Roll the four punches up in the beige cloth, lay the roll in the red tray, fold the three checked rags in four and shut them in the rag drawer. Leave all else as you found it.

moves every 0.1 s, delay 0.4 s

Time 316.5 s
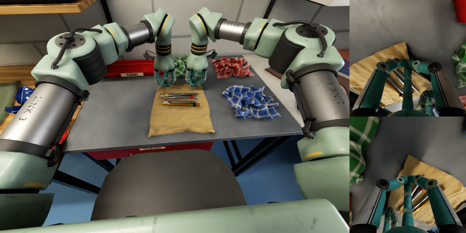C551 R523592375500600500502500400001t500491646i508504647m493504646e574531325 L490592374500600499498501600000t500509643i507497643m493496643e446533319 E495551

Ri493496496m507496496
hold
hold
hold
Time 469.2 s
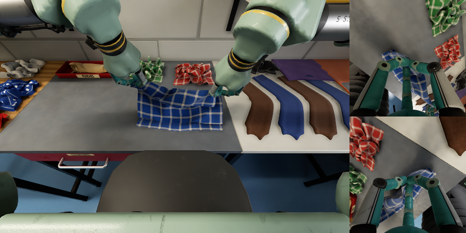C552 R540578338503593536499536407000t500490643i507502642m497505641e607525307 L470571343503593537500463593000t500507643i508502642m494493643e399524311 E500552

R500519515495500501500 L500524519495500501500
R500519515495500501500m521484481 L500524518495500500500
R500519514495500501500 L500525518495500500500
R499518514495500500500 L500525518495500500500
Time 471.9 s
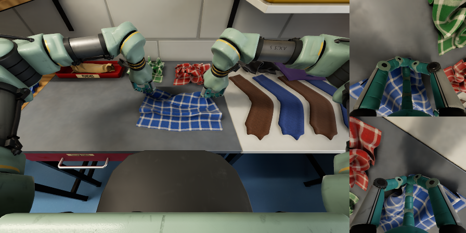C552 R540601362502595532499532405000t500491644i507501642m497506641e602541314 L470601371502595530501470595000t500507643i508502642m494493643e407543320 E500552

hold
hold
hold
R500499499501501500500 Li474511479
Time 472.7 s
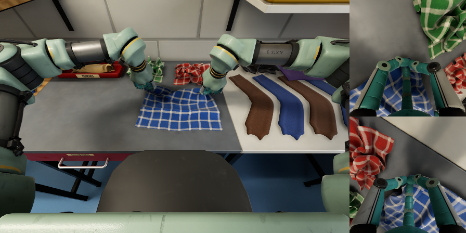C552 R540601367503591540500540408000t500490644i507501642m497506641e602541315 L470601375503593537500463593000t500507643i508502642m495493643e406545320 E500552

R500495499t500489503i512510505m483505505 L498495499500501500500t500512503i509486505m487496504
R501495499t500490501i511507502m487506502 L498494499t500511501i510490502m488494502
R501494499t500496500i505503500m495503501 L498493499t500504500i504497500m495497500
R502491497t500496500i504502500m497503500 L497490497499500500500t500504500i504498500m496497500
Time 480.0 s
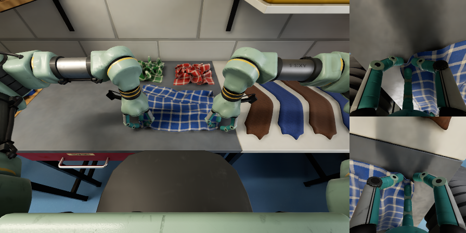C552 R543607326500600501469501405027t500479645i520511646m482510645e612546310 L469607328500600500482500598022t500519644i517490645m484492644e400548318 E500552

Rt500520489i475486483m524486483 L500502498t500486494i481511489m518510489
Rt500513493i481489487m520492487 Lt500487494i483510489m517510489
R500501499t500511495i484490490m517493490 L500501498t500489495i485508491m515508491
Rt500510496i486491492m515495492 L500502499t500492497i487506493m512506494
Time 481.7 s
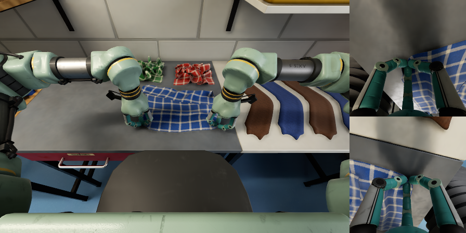C552 R543607325500600500469500405004t500490643i508506643m491502643e612546309 L469607328500600500482500598000t500509642i508496643m494497642e400548317 E500552

L499503499t500482488m524514479
hold
hold
hold
L500504498
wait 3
R500488501501500500500 L500489499500500501500
R500473503502499500500 L501474499501500501500
R499461505503499500500 L502461501503500500500i474515479
R499457504504499500500 L502457500504500500500
R499458503505500500500 L501457499505500500500
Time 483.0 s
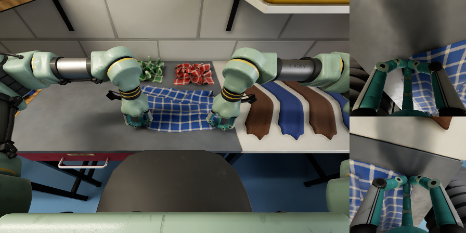C552 R543607325500600500469500405003t500490643i507506643m491502642e612546309 L469607328500600500482500598000t500508642i508496643m494497642e400548317 E500552

R500459502506500500500 L500459500506500500500
R500460502506499500500t500520487 L500459500507500500500
R500459501507499499500 L500459500508500500500
R500459500509499499500 L500459500509500500500
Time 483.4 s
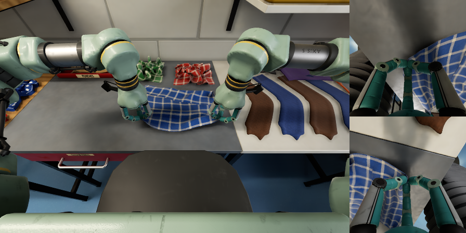C552 R543594327500600505470504405002t500490643i506506642m491501642e611538308 L469595328500600504482496598000t500508642i508496643m494498642e400539316 E500552

R500459500510498499500 L500459500509500500500
R500459499511498500500i477484480 L500459500510500500500
R500459499511498500500 L500459499511500500500
R500459499511498500500 L500459499511500500500
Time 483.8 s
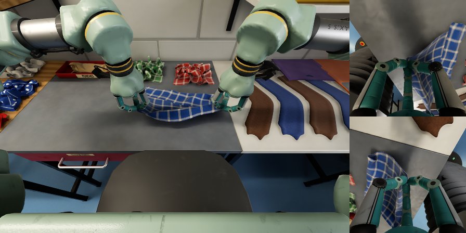C552 R543581328500599512471512405002t500490643i506506642m491501642e611530305 L469581329500599513482488598000t500508642i508496643m494498642e400530314 E500552

R499459499511498499500 L500460499512500500500
R500460499511498499500m527489479 L500460499511500500500
R499460499511498499500 L500460498512500500500
R500460497511499499500t500520487 L500460497511500500500
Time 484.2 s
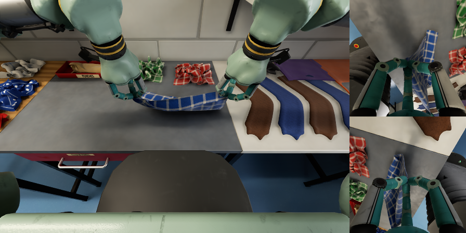C552 R543568328500597525473524407002t500490643i505506642m491501642e611521302 L470568329500597524482476595000t500508642i508496643m494498642e401521310 E500552

R500461495511499499500 L500461496511500500500
R500461493511499499500 L500461493511500500500
R499461491511499500500 L500461491511500500500
R499461488511499500500 L500461488511500500500
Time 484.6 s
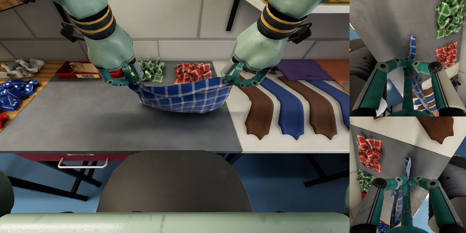C552 R543555329501593536475535410002t500490643i505506642m491501642e611513297 L470555330500593537482464592000t500508642i508496643m494498642e401512306 E500552

R499462486511499499500 L499462486511500500500
R500462484511499499500 L499462484511500500500
R500462482511499499500 L499462482511500500500t500481488
R499462481511499499500 L500462481511500500500
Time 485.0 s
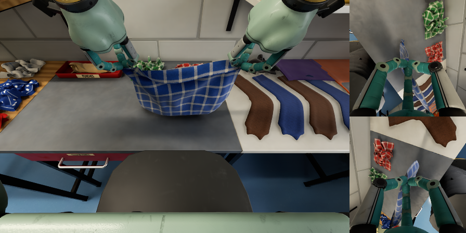C552 R543542327501588548476547415002t500490643i504506642m490501643e611506292 L470543328500588548482453586000t500508642i508496643m494498642e401504300 E500552

R499465481511499499500 L500464481511500500500
R499475486 L500474486508500500500m525513480
hold
R500494497502500500500 Lm525513479
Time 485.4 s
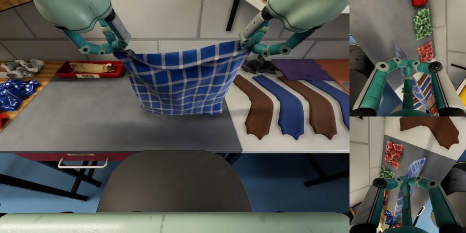C552 R543530322501581558478557421002t500490643i504506642m490501643e610499285 L469530323501581558482443580000t500508643i508496643m494498642e401497293 E500552

Li473514478
hold
R500499498500500500500
R500499498
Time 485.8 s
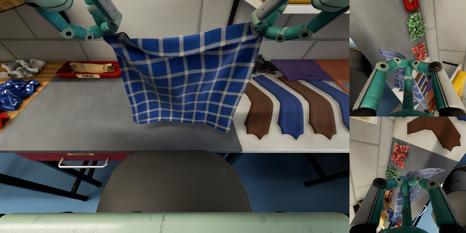C552 R543524319501577564479562425002t500491643i504506642m490501643e610496282 L469524320501577564482437576000t500508643i508497643m494498642e401493290 E500552

hold
hold
hold
hold
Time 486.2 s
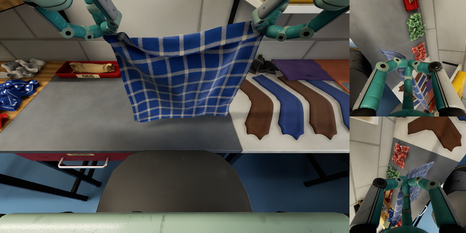C552 R543524319501577564479563425002t500491643i504506642m490501643e610496282 L469524320501577564482437576000t500508643i508497643m494498642e401493289 E500552

hold
hold
hold
hold
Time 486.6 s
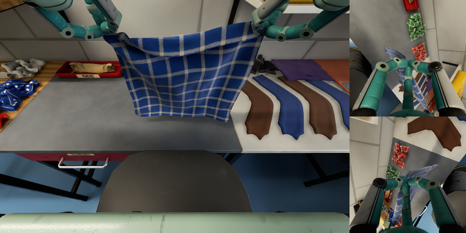C552 R543524319501577564479563425002t500491643i504506642m490501643e610496282 L469524320501577564482437576000t500508643i508497643m494498642e401493289 E500552

hold
hold
hold
hold
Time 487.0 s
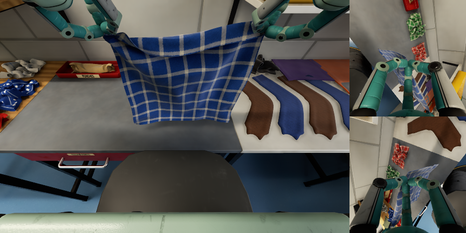C552 R543524319501577564479563425002t500491643i504506642m490501643e610496282 L469524320501577564482437576000t500508643i508497643m494498642e401493289 E500552

hold
hold
hold
hold
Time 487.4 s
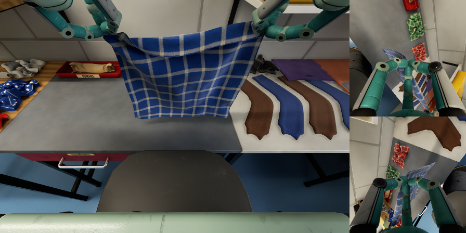C552 R543524319501577564479563425002t500491643i504506642m490501643e610496282 L469524320501577564482437576000t500508643i508497643m494498642e401493289 E500552

hold
hold
hold
hold
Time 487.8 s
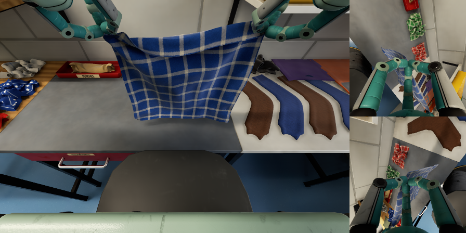C552 R543524319501577564479563425002t500491643i504506642m490501643e610496282 L469524320501577564482437576000t500508643i508497643m494498642e401493289 E500552

hold
hold
hold
hold
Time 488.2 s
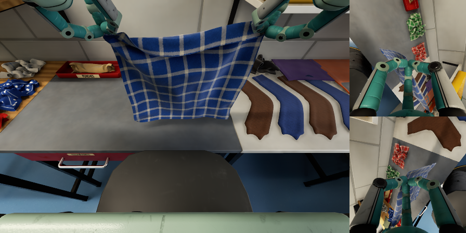C552 R543524319501577564479563425002t500491643i504506642m490501643e610496282 L469524320501577564482437576000t500508643i508497643m494498642e401493289 E500552

hold
hold
hold
hold
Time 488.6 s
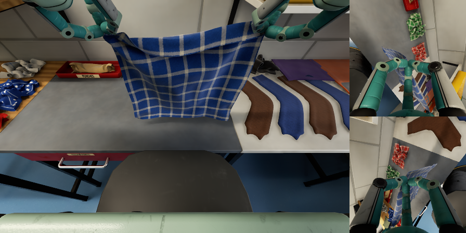C552 R543524319501577564479563425002t500491643i504506642m490501643e610496282 L469524320501577564482437576000t500508643i508497643m494498642e401493289 E500552

hold
hold
R499502486 L499502486
R499506474 L499506474501500500500
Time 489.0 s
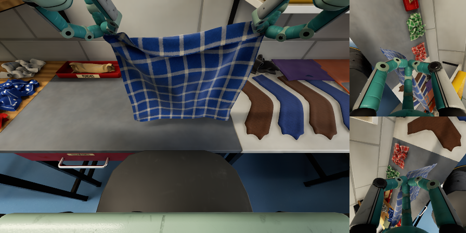C552 R543524319501577564479563425002t500491643i504506642m490501643e610496282 L469524320501577564482437576000t500508643i508497643m494498642e401493289 E500552

R499510468 L499509467
R499513470 L499511470
R499515479 L499514479
R500518489 L499517489
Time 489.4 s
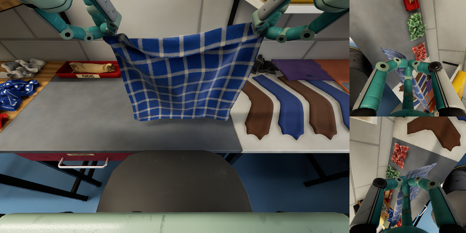C552 R543525316501577564479563425002t500491643i504506642m490501643e610496281 L469525317501577564482437576000t500508643i508497643m494498642e401493289 E500552

R500520499499500501500 L500520499499500500500
R500523507498500501500 L500523507498500500500
R499524513497500500500 L500525512497500500500
R499525516497500500500 L500525516497500500500
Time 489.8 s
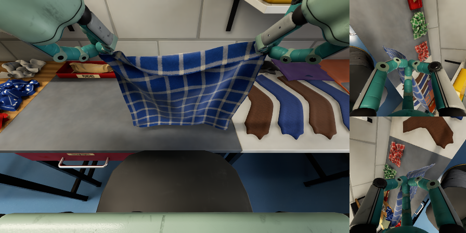C552 R543530309501577564479563425002t500491643i504506642m490501643e610496282 L469529310501576565482437575000t500508643i508497643m494498642e402492290 E500552

R499524518497500500500 L499524518497500500500
R500522518498500500500 L499522518
R500521518498500500500 L500521519498500500500
R500520519 L500520519
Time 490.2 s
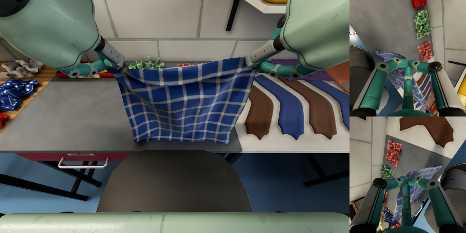C552 R543538312501578562479561424002t500491643i504506642m490501643e610500286 L469538313500578563482439577000t500508643i508497643m494498642e402497294 E500552

R500519520499500500500 L500520520498500500500
R501519521498500500500 L500519521
R500518522 L500518522498500499500
R501517523498500500500 L500517523
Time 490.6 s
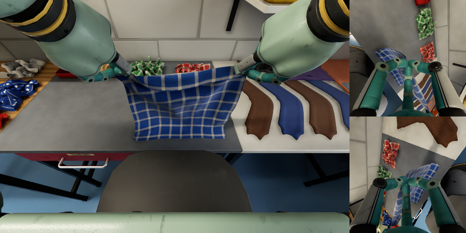C552 R543545318501580560478559422002t500491643i504506642m490501643e611505291 L469545319500580560482441578000t500508643i508497643m494498642e401502299 E500552

R500517523 L500517523499500500500
R500517523499500500500 L500517523499500500500
R500517523499500500500 L500517523498500500500
R500517524499500500500 L500517524
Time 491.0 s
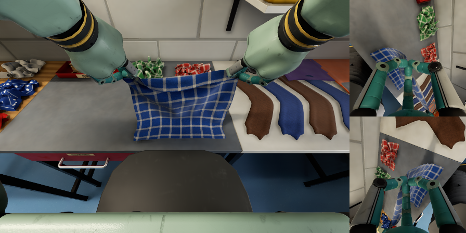C552 R543552326501581558479557421002t500491643i504506642m490500643e612511295 L469552327501581559481443580000t500508643i508497643m494498642e400508303 E500552

R500516524498500500500 L500516524498500500500
R500516524 L500516523
R500516523498500500500 L500516523498500500500
R500516523 L500517523
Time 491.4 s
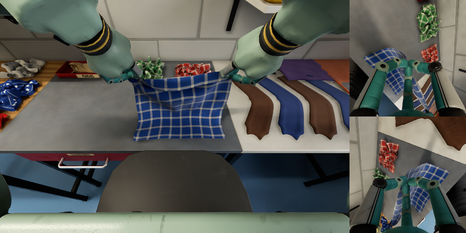C552 R543558333501582557479556420002t500491643i504506642m490500643e612516298 L469558335501582557481444581000t500508643i508497643m494498642e399513306 E500552

R500516523498500500500 L500516523498500500500
R500516523498500500500m528489479e498511508 L500516523
R500516523498500500500 L499515523498500500500
R500515523498500500500 L500516524
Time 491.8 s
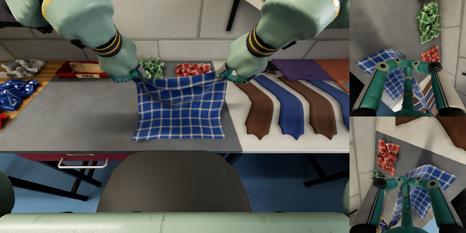C552 R543564342501584555478554418002t500491643i504506642m490500643e612520301 L469563343501584555481446582000t500508643i508497643m494498642e399518309 E500552

R500515524498500500500 L499516524498500500500
R500515524498500500500 L500516524498500500500
R500515525498500500500 L499515524498500500500
R500514523 L500514523498500500500
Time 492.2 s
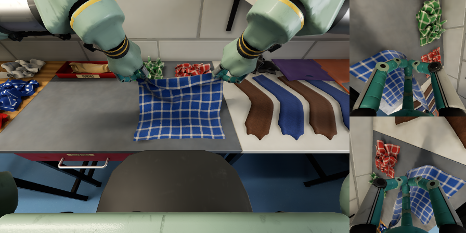C552 R543569349501585552479551417002t500491643i504506642m490500643e611524303 L469569350500585553482448584000t500508643i508497643m494498642e400523311 E500552

R500510516499500500500 L499509516
hold
L500500502
hold
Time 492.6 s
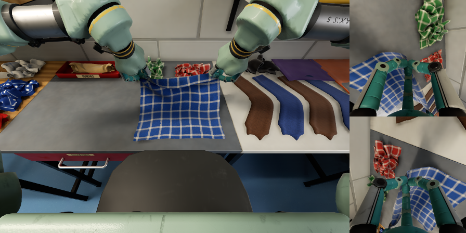C552 R543575358501587550479549416002t500491643i504506642m490500643e609528306 L470575359500586550482450585000t500508643i508496643m494498642e401528313 E500552

hold
hold
hold
hold
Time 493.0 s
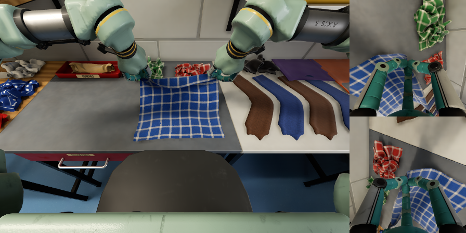C552 R543576360501587550479549415002t500491643i504506642m490500643e609529307 L470576361500587550482451585000t500508643i508496643m494498642e402529314 E500552

hold
hold
hold
R500499492498500500500 L500500491498500500500
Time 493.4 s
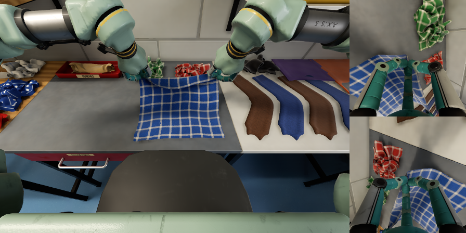C552 R543576360501587550478549415002t500491643i504506642m490500643e609529307 L470576361500587550482451585000t500508643i508496643m494498642e402529314 E500552

R501501485496500500500 L500501483495501500500
R501502479494500501500 L501502476494501500500
R501503477493500501500 L501503474493500500500
R501504477493500501500 L501505474493500500500
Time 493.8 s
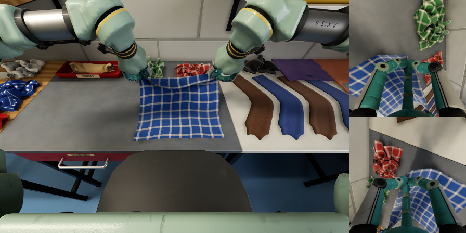C552 R543577359501587549478548415002t500491643i504506642m490500643e609529307 L470576361500587550482451585000t500508643i508496643m494498642e402529314 E500552

R501505478493500500500 L500506474492500501500
R501506478493500500500 L500506475493500500500
R501506478493500500500 L500506475493499500500
R500508477493500500500 L500507475493499500500
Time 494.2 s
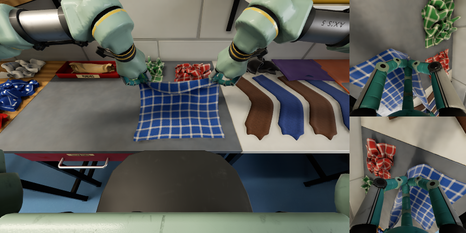C552 R544578353500590543478542412002t500491643i504506642m490500643e610529306 L470578353501590543482457589000t500508643i508496643m494498642e401529314 E500552

R500509477493500500500 L500509476493499500500
R500510478493500500500 L500510476493500500500
R500510478493500500500 L500511476492500500500
R500511479493500500500 L500511476493499500500
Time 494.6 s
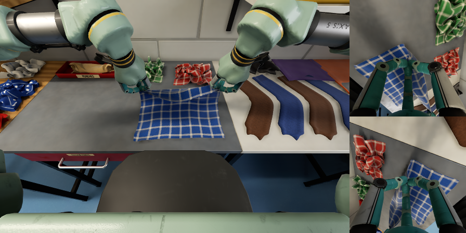C552 R544580345500593536478535409002t500490643i504506642m490500643e611530305 L470580345500593536482465592000t500508643i508496643m494498642e401529314 E500552

R500512479493500500500 L500512477493499500500
R500513479493500500500 L500513478493499500500
R500513479493500500500 L500513478493499500500
R500514479493500500500 L499514479493499500500
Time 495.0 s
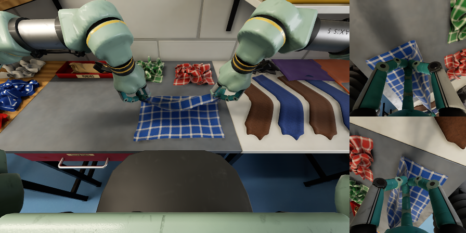C552 R544584338500596529478528407002t500491643i504506642m490500643e612532305 L470584337500596528481472594000t500508643i508496643m494498642e400531314 E500552

R500514480493500500500 L499514479493499499500
R500515481492500500500 L499516480493499499500
R500516482492500500500 L500516480493499499500
R500517482493500500500 L500517481492499500500
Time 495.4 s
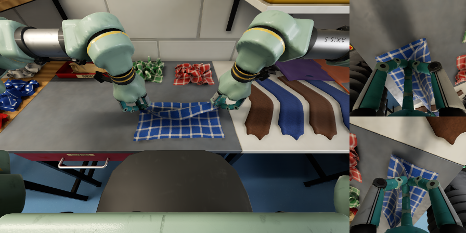C552 R544589332499598521478521405002t500491643i504506642m490500643e613534306 L470589330499598521480479596000t500508643i508496643m494498642e400534315 E500552

R500517483493500500500 L500516482493499500500
R500512487 L500512487495500500500
hold
R500501497
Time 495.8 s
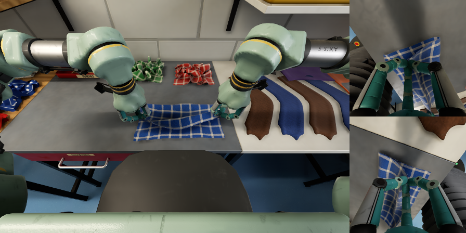C552 R544595326499599513478512403001t500491643i503506641m490500643e613538306 L470595323500599513479487597000t500508643i508496643m494498642e400539316 E500552

hold
hold
R500502497498500499500 L500503497498500500500
R500506494496500499500 L500507494496500500500
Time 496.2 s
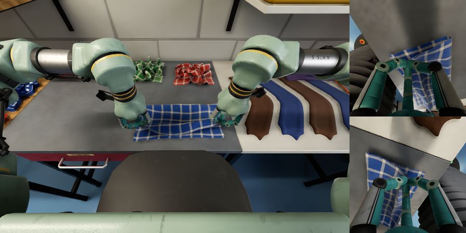C552 R544598322499600509478508403001t500491643i503506641m490500643e613540306 L469598320500600509479492597000t500508643i508496643m494498642e400542316 E500552

R500510492495500499500 L500510492495500500500
R500511491495500499500 L500511492495500500500
R500511492496500500500 L500511492496500500500
R500511492497500500500 L500511492497500500500
R500512493498500500500 L500512493498500500500
R500511493 L500511493
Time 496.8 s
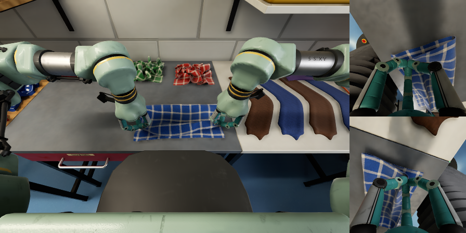C552 R544600321500600504478504403001t500491643i503506641m490500643e613542307 L470600319500600505479496598000t500508643i508496643m494498642e400545317 E500552

R500508495499500500500 L500508495499500500500
hold
hold
hold
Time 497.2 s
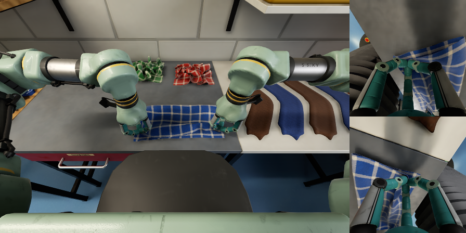C552 R544604318500600501478501402001t500491643i503506641m490500642e613545308 L470605316500600501479499598000t500508643i508496643m494498642e400548317 E500552

hold
hold
Rt500515491i484487487m523492485 L499499498t500486491i478512483m520510484
R500499498t500503498i498495497m509500496 Lt500499499i493503496m505502497
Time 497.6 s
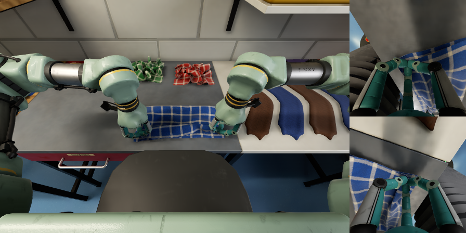C552 R544606318500600500478500402001t500491643i503506641m490500642e613546308 L470606315500600500479500598000t500508643i508496643m494498642e400549317 E500552

R500500498t500491503i511503504m495508503 Lt500509503i506496502m492494503
Rt500487504i517506505m490511504 L500500498t500515504i512492503m486490504
Ri516506505m489510504 Lt500513504i511493504
Rt500490501i511506502m490507502 L500499498500499499500t500511502i511493502m488493502
Rt500493501 L499499499i505497501
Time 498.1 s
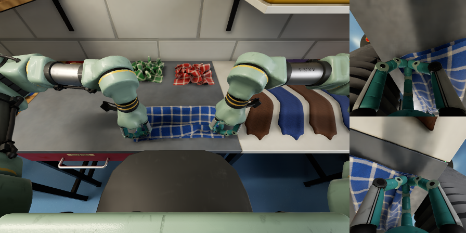C552 R544606317500600500478500402003t500488644i506505642m491503643e613546308 L469606315500600500479500598002t500510643i509496643m493498643e400549317 E500552

R500499499t500494501i502502500m494503501 Lt500507501m494496501
Rt500493500i503502500m493503501 L499500500500500500500t500508501i503498500m494496501
Ri502501500m494503501 Lm494496501
Rt500495500m495503501 Lt500506501i502499500
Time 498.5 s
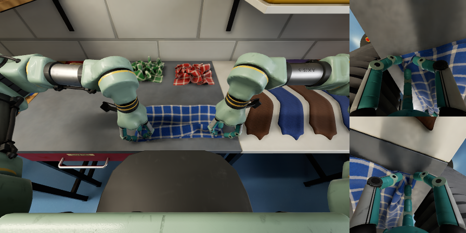C552 R544606317500600500478500402032t500476646i521512647m480512646e613546308 L469606315500600500478500598032t500524646i521488647m479488646e399549317 E500552

Rt500498500m496502500 L500500499
Rt500503500i496498499m503498499 Lt500504500
Rt500509498i490494496m511494496 Lt500503500
Rt500514495i483490492m518490492
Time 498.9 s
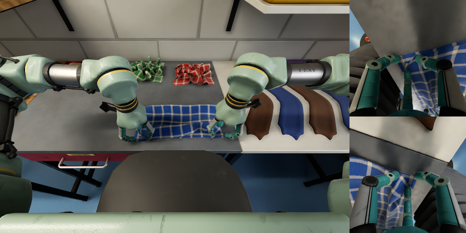C552 R544606317500600500478500402042t500469646i524514647m475514647e613546308 L469606315500600500478500598041t500529647i524486647m475485646e399549317 E500552

Rt500514495i484490492m518490492 Lt500497499i495503498m503502499
Rt500495502i509505503m492505503 Lt500490497i489507495m510506496
R500499499 Lt500485495i482510491m518510492
Ri515509506m486508506 Lt500486495i484509492m517510492
Lt500493498i493504497m508505497
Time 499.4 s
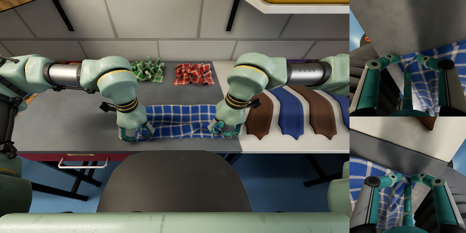C552 R544606317500600500478500402011t500482642i509505640m490506640e613546308 L469606315500600500478500598041t500530646i523487646m475485646e399549317 E500552

Rt500495501i505503501m495503501 Lt500499501i500500502m500500501
Rm495503501 Lt500505503i505496504m495497504
Rt500495500m495503501 L499498499t500510504i513492506m489493505
Rt500497500m496502501 Lt500513503i517490505m485491505
